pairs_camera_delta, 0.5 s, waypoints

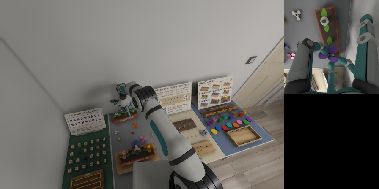R -157 125 1071, 0 69 72, 67 -54 51, 34, tips 0 -25 133, 102 -33 138, 15 20 133, -15 20 133, -100 -32 140. Base. Camera 1009, 0 -69 -73

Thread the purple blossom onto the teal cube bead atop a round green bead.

position x=+0 y=+7 z=+8 grip=-15 thumb thumb_x=+0 thumb_y=+3 thumb_z=-2 index index_x=+0 index_y=+0 index_z=+0 middle middle_x=-3 middle_y=-3 middle_z=-2 ring ring_x=+2 ring_y=-2 ring_z=-1 little little_x=-5 little_y=-2 little_z=-4
